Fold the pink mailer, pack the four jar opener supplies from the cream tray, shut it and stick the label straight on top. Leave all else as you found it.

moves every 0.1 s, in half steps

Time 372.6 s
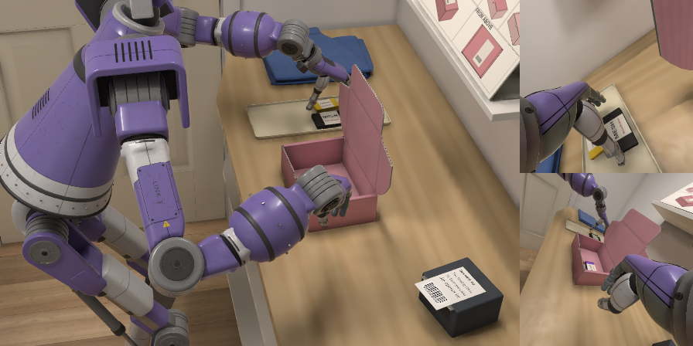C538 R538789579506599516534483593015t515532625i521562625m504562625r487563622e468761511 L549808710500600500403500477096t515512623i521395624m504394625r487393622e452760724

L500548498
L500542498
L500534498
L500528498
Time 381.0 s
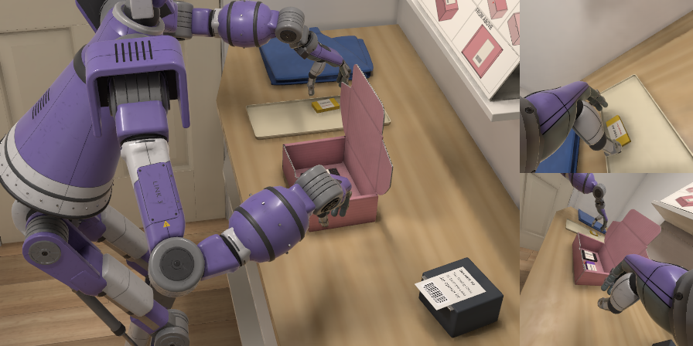C538 R538789579506599516534483593015t515532625i521562625m504562625r487563622e468761511 L547805725500600500406500465074t515498624i521409625m504409625r488408622e449757727

L500500498
L500506500e500496502
L500524500
L500542500
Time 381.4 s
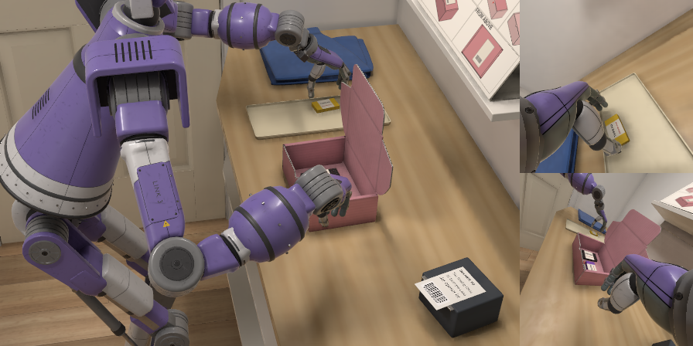C538 R538789579506599516534483593015t515532625i521562625m504562625r487563622e468761511 L547808725500600500406500465074t515498624i521409625m504409625r488408622e449757727

L500548498
L500542498
L500534500
L500528500500502500500
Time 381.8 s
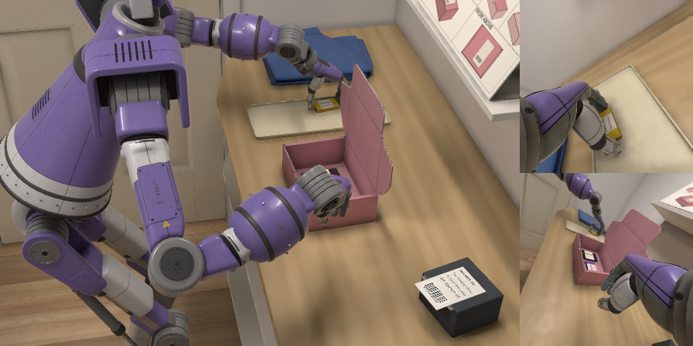C538 R538789579506599516534483593015t515532625i521562625m504562625r487563622e468761511 L547816725500600500406500465074t515498624i521409625m504409625r488408622e449760725

L500516500
hold
hold
Lt500495501i500502500m500503501r500503500
Lt500490500i500508500m500509500r500508500
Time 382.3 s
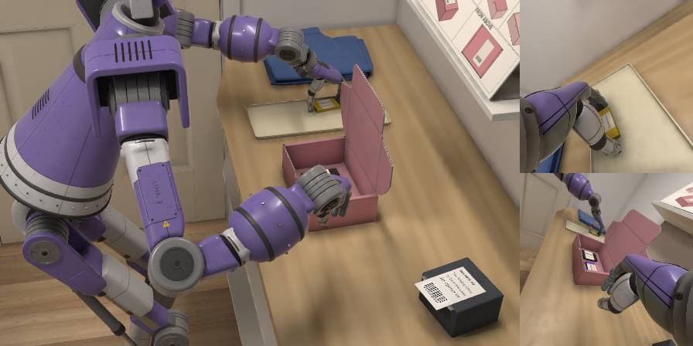C538 R538789579506599516534483593015t515532625i521562625m504562625r487563622e468761511 L547818725501600500406501466072t515497624i521410625m504409625r488409622e449761724

Lt500497500i500501500m500504500r500506500
Lt500494500i500502500r500505500
Lt500488500i500505500m500501500r500502500
Lt501482499i500509500m500503500r500502500
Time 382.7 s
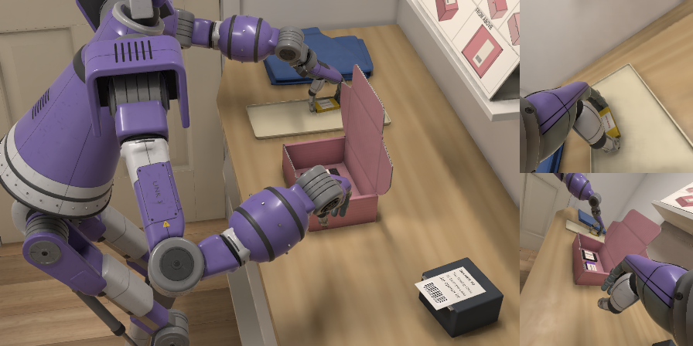C538 R537789579506599516534483593015t515532625i521562625m504562625r487563622e468761511 L547818725500600500406500466064t515492624i521413626m504413625r488414622e449761724

L500500500m500504500r500503500
L500490500t500482498i500510499m500506499
L500478500i500511499m500507499
L502460502
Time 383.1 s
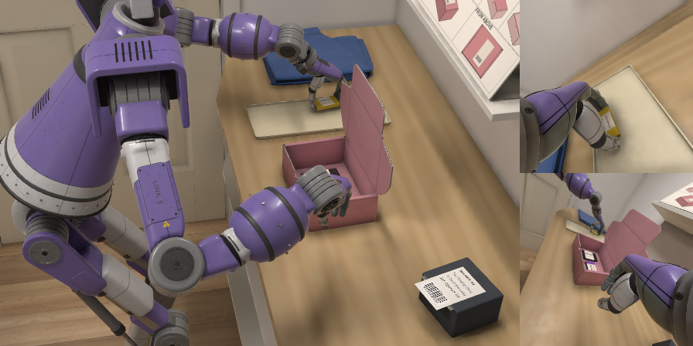C538 R538789579506599516534483593015t515532625i521562625m504562625r487563622e468761511 L547815725500600500406500466061t516490624i521414625m504414625r487415622e449760725

L500452500i500510500
L500466500
hold
hold
hold
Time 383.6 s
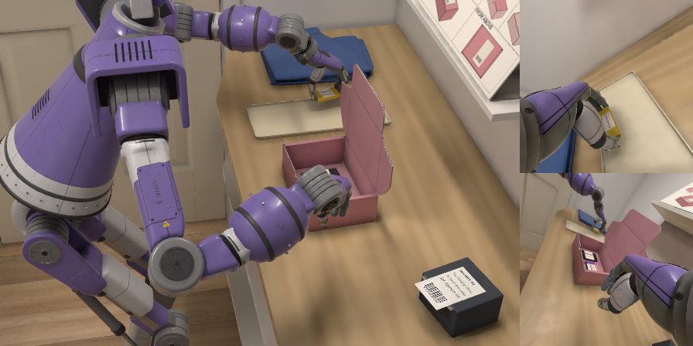C538 R538789579506599516534483593015t515532625i521562625m504562625r487563622e468761511 L547809725500600500406500466061t516490624i521414625m504414625r487415622e449758727

L486486461
L469472423500502500500
L462466410500504500500
L460468410500504502500e490502501
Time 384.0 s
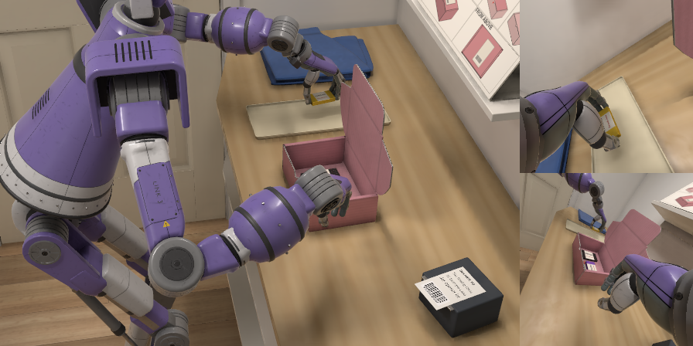C538 R537789579506599516534483593015t515532625i521562625m504562625r487563622e468761511 L542804712501600500405501467061t516490624i521414625m504414625r487415622e446759727

L461468408500504502500
L461468406500504500500
L463470408498504500500
L467470405498504502500
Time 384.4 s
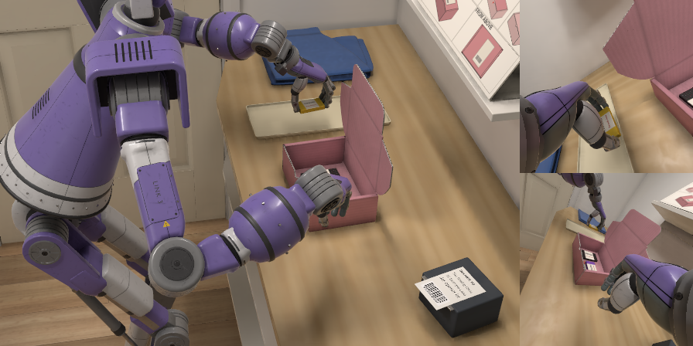C538 R538789579506599516534483593015t515532625i521562625m504562625r487563622e468761511 L534797693501600500405501470061t516490624i521414625m504414625r487415622e446762725

L481476408500504502500
L493482402500504500500
L509490402500504500500
L523496401500504502500e567528436
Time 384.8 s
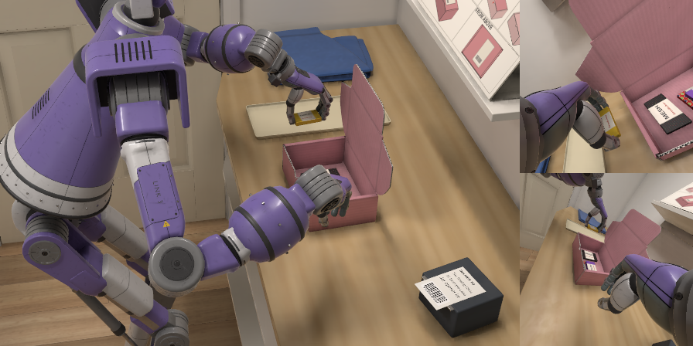C538 R538789579506599516534483593015t515532625i521562625m504562625r487563622e468761511 L531793675501600500404501472061t516490624i521414625m504414625r487415622e455769715

L531500402500504502500e569522432
L533502402500506500500e562518429
L528510412e547516434
L522522429e530514446
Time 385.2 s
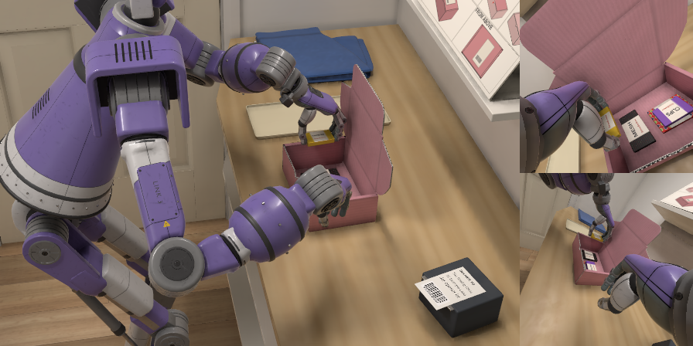C538 R538789579506599516534483593015t515532625i521562625m504562625r487563622e468761511 L538794652500600500403500476061t516490624i521414625m504414625r487415622e468773700

L515544454498502500500
L507562477
L501570494
L500568500
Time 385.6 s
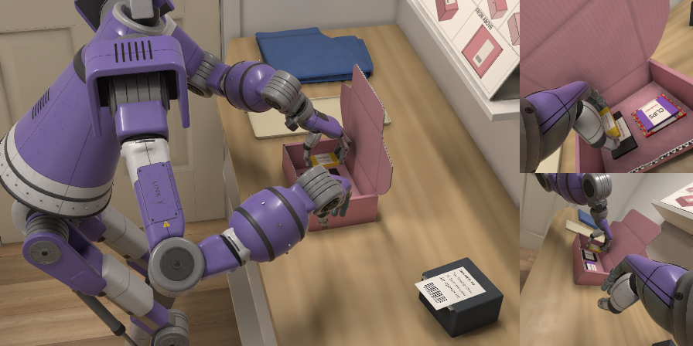C538 R538789579506599516534483593015t515532625i521562625m504562625r487563622e468761511 L541806645499600500403499477061t516490624i521414625m504414625r487415622e468776694

L498556500
L498538500t499487499i500507500m500504500
L500522500t500496500i500502500m500501500r500501500
Lt500501500i500499500m500499500r500499500
